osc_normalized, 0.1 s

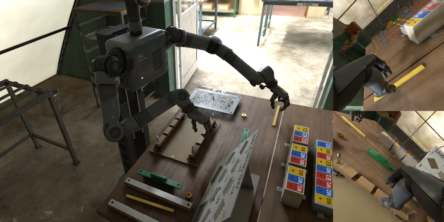R 425 4 98, 0 0 -100, 97 22 0, 40, tips 17 18 123, 26 75 125, 6 75 124, -15 75 121. L 660 469 64, 0 0 -100, -98 -18 0, 30, tips 17 -23 124, 26 -70 125, 6 -70 125, -13 -40 67. Base. Camera 920 -827 893, -54 62 -57, 78 62 -6

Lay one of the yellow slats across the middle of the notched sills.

[0.000, 0.000, 0.000, 0.000, 0.000, 0.000, 0.16, 0.000, 0.000, 0.000, 0.000, 0.000, 0.000, 0.000, 0.000, 0.000, 0.000, 0.000, 0.000, 0.002, 0.004, -0.075, 0.000, 0.000, 0.000, 0.38, 0.000, 0.000, 0.000, 0.000, 0.000, 0.000, 0.000, 0.000, 0.000, 0.000, 0.000, 0.000, 0.000, 0.000, 0.000]
